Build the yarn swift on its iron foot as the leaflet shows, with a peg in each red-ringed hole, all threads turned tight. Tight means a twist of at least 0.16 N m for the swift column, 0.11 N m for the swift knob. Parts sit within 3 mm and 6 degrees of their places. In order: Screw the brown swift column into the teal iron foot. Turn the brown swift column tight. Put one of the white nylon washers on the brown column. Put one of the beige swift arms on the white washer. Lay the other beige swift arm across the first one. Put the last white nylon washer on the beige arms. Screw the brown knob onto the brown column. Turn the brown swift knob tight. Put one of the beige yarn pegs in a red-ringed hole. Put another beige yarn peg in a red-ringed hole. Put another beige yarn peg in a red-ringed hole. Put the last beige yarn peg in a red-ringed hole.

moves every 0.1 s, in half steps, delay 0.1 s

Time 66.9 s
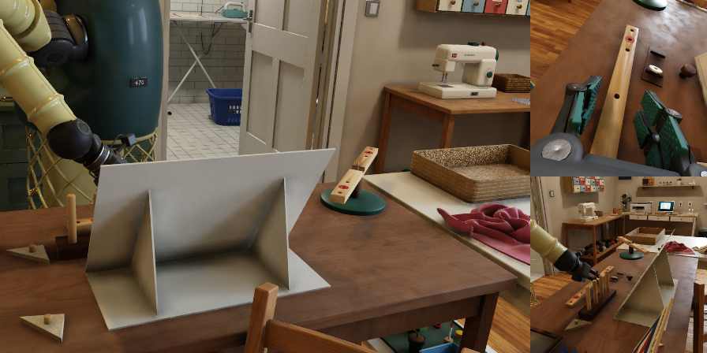C519 R447631560568565534545500411057e330505561

R499520502
R500510503
hold
hold
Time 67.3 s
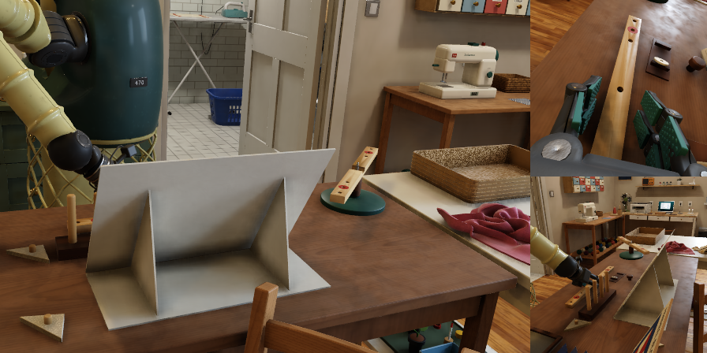C519 R447635561568565534544500410057e330508560

R499498502500500500460
R499498502500500500460
R500500500500500500460
R502500501500500500464
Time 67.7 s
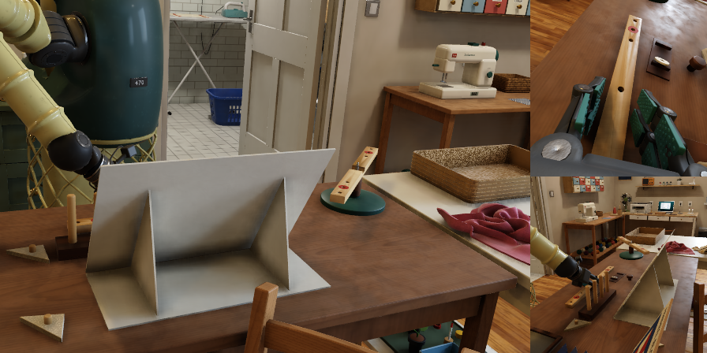C519 R447635561568565534544500410033e330508560

hold
hold
R500492500
R500482500
R502466501
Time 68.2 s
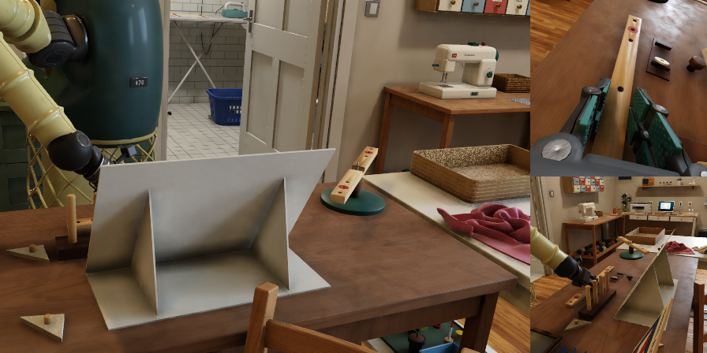C519 R447634560568565534544500410033e329506561

R505452504
R515442507500502500500
R529440515500506500500
R549446525500510500500
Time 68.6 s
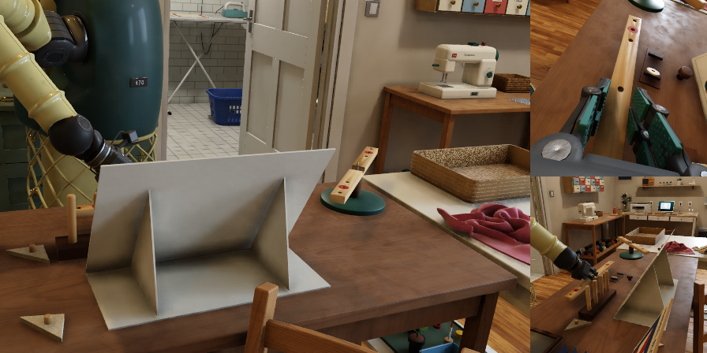C519 R449623561569565533543500410033e330497565

R567452531500516500500
R580458537501518498500
R585460540501520498500
R587462542500522497500
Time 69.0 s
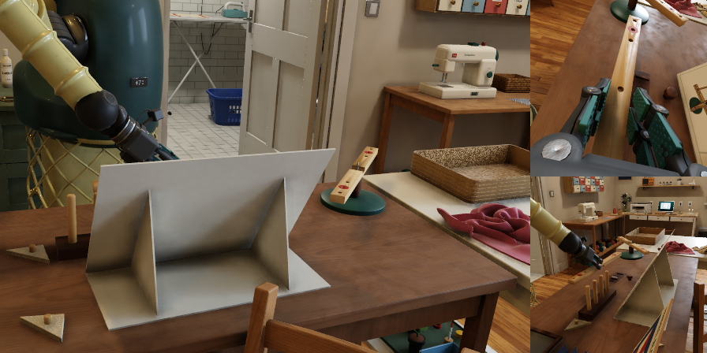C519 R465614568572565524531501405033e338492567

R588466543500522497500
R588468543501522498500
R588472543500522500500
R591476542498524499500
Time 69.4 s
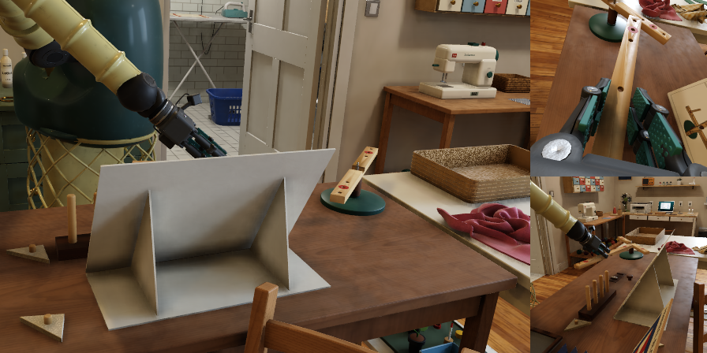C519 R484606578575565511514500401033e350492566

R593480544500526497500e563532480
R593484544501526496500e575532485
R593488544500524497500e586528493
R593492544500524497500
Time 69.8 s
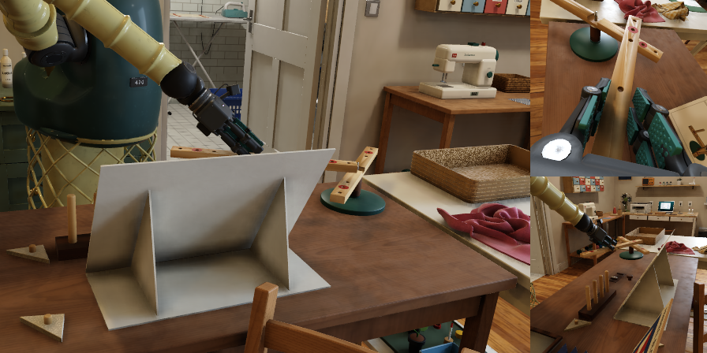C519 R505603587576565495494500400033e368497565

R594496545500524497500
R594500545501522498500
R594502545500518500500
R594504545498516499500
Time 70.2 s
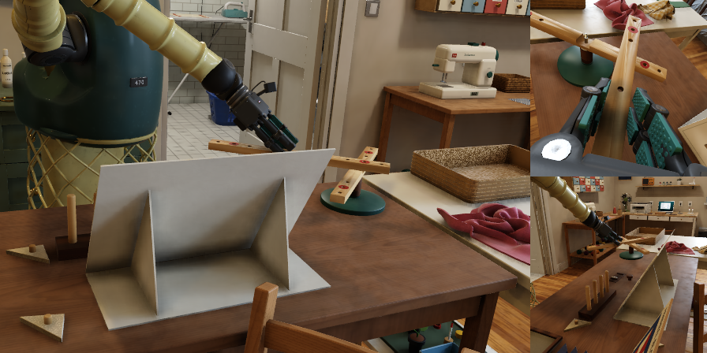C519 R525602597573565482476500403033e392499570

R594504545500514497500
R593504544500510497500
R593506544498506499500
R584506542498504499500e585512548
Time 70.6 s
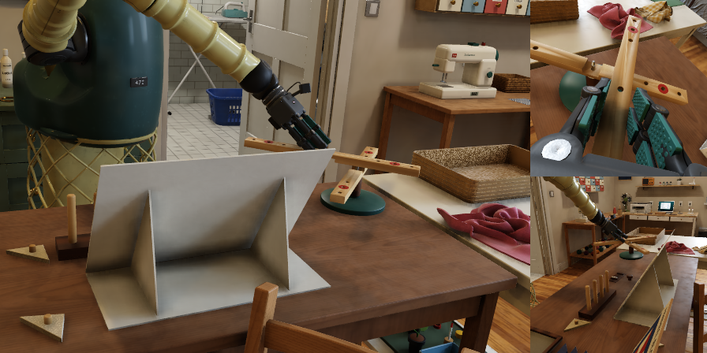C519 R546604606572565475467500405033e414502580

R572504535e569512541
R550502523500502497500e545512527
R529502512
R514500505
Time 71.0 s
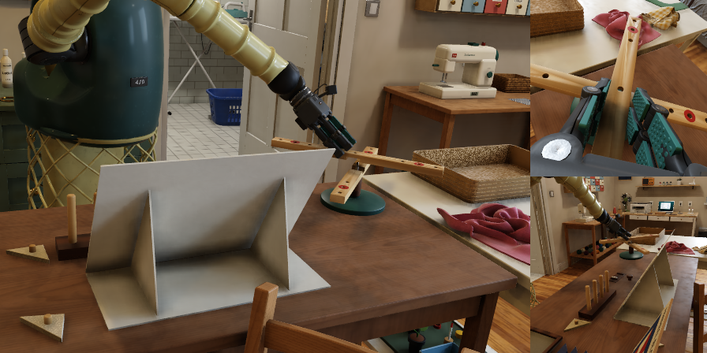C519 R559605613571565473465499406033e425504587

hold
R500498500
hold
hold
R500500500
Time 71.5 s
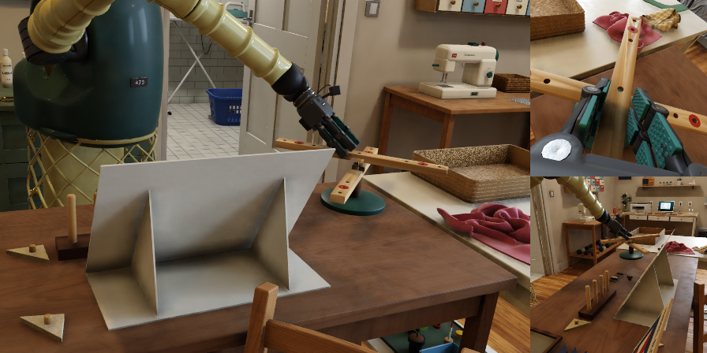C519 R561605614572565473465500406033e426505587

R500504500
R502510501
R502514501
R500516500
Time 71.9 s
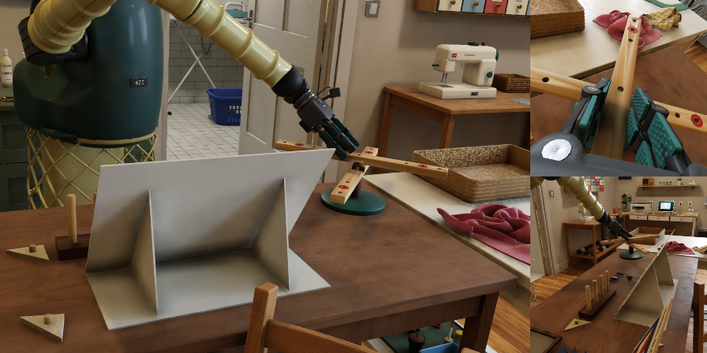C519 R561607614572565473465499406033e427506587

R500518500
R500514500
R499510502
R497506500
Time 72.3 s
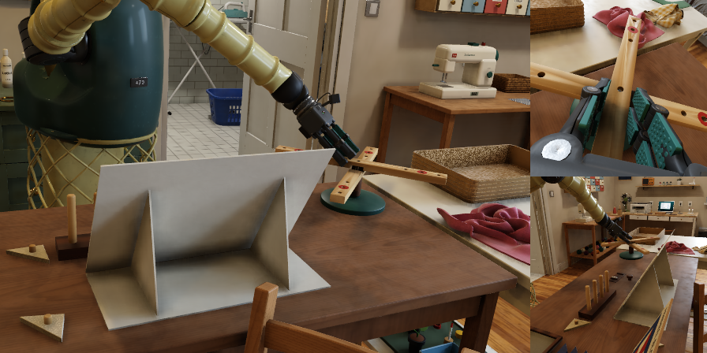C519 R561611614572565473465499406033e428509586

R497504500
R500504500
R500504500
R499504502
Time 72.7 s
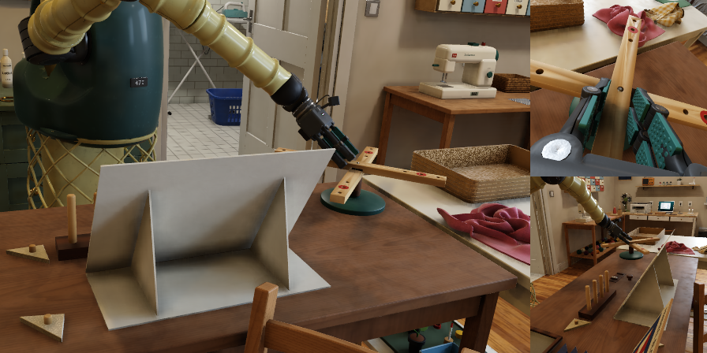C519 R561612613572565473465499406033e428510585

hold
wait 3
R502498501
R502500501
R502502501
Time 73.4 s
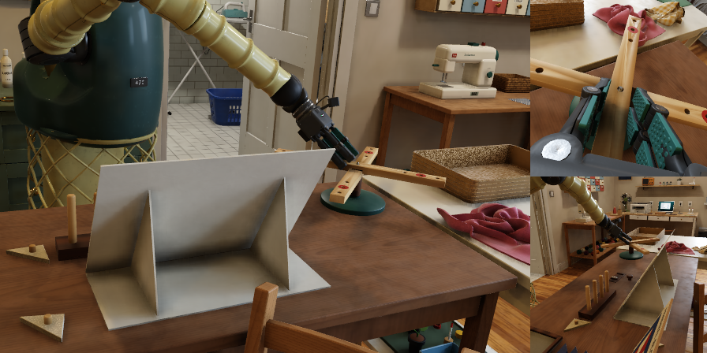C519 R561613614572565473465499406033e428510585

R502504501
R502506501
R500508500
R500510500
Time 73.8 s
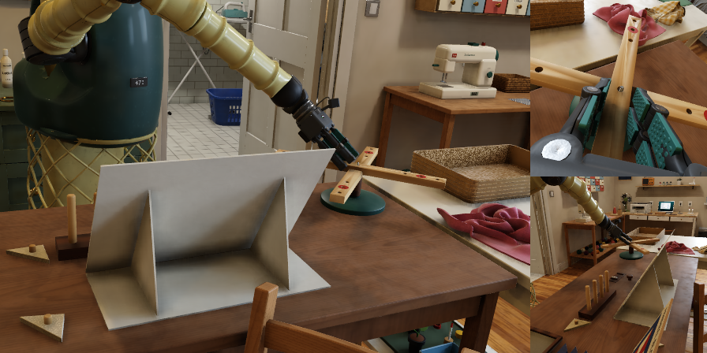C519 R561614614571565473465499406033e429511585

hold
R500502500
R500500500
hold
hold
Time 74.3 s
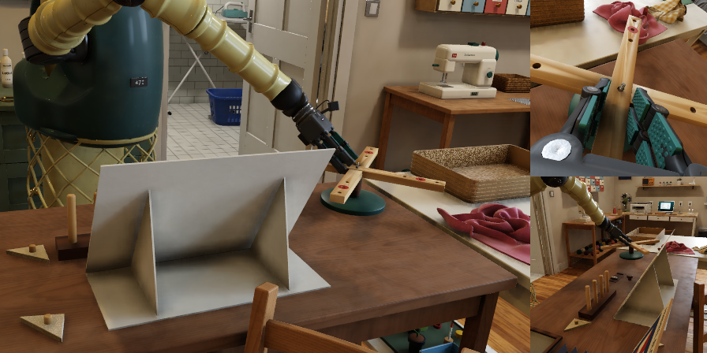C519 R561615614572565473465499406033e429512585

R500500500500500500520
hold
hold
hold
